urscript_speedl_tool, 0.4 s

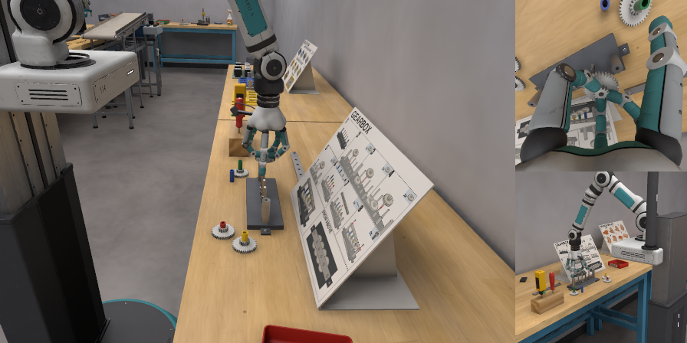R 35 404 908, 0 100 0, 98 0 21, 16, tips 0 -15 132, 95 -31 142, 10 13 132, -10 13 132, -94 -30 142. Base. Camera 1372, 2 44 90, 100 -3 0

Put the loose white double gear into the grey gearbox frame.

speedl(in_tool([-0.036, -0.015, 0.027, -0.02, -0.01, 0.37]), a=5)
rq_move(253)
set_thumb([0.000, 0.000, 0.000])
set_index([0.000, 0.000, 0.000])
set_middle([0.000, 0.000, 0.000])
set_ring([0.000, 0.000, 0.000])
set_little([0.000, 0.000, 0.000])
set_base([0.000, 0.000, 0.000])
